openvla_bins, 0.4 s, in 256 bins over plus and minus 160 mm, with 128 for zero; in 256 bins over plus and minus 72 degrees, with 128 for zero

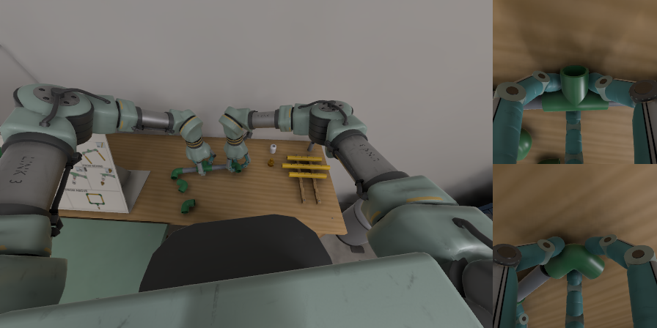R -41 6 720, 1 61 79, 39 73 -57, 27, tips 0 -21 145, 18 11 146, -20 11 146. L -184 11 723, 2 59 81, 81 -48 33, 29, tips 0 21 145, 17 -11 145, -22 -15 145. Base. Head -7 53. Camera 600, 0 -60 -80

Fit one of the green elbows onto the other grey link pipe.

123 130 132 126 126 131 22 128 128 128 128 128 128 128 128 128 128 128 128 128 128 128 26 128 128 128 128 128 128 127 129 129 128 128 128 128 128
